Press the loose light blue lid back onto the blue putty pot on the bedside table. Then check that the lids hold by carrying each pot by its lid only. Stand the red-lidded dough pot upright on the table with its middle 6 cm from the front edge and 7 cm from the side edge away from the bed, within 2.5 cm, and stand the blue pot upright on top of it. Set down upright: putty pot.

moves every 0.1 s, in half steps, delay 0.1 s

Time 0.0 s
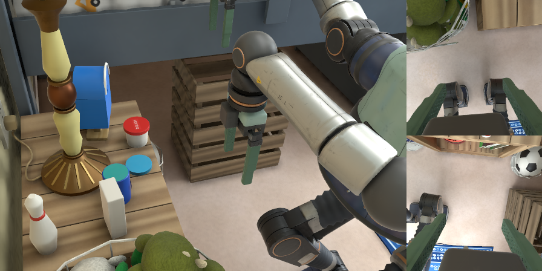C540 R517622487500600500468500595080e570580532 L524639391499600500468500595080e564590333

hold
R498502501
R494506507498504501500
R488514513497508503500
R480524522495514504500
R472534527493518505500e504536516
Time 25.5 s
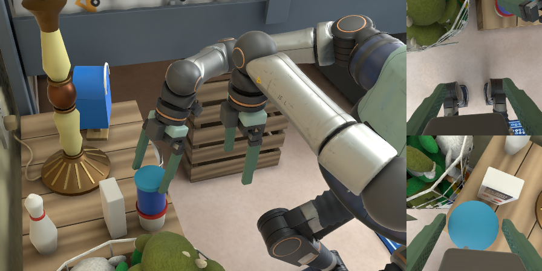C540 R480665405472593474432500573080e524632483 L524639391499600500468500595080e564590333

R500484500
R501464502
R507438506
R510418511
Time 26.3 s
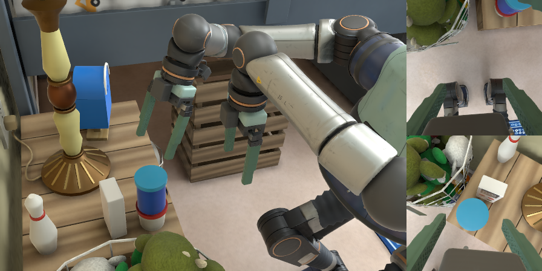C540 R484640409472592474432500573080e522621482 L524639391499600500468500595080e564590333

R503486503
hold
R500500500
hold
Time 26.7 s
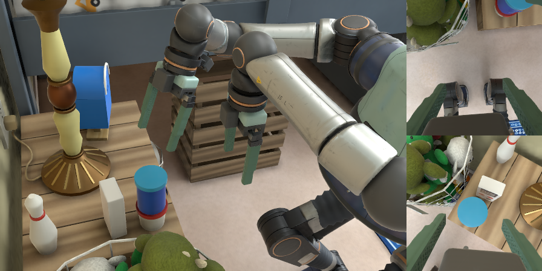C540 R484638409472592474432500573080e521620482 L524639391499600500468500595080e564590333

hold
hold
hold
hold
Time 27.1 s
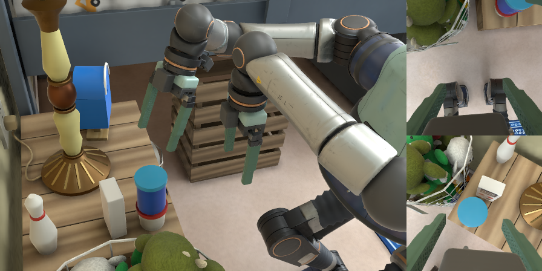C540 R484638409472592474432500573080e521620482 L524639391499600500468500595080e564590333

hold
hold
hold
hold
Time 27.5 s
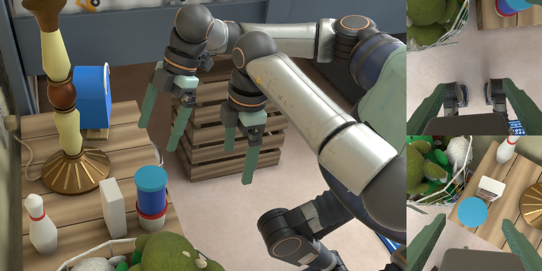C540 R484638409472592474432500573080e521620482 L524639391499600500468500595080e564590333

done
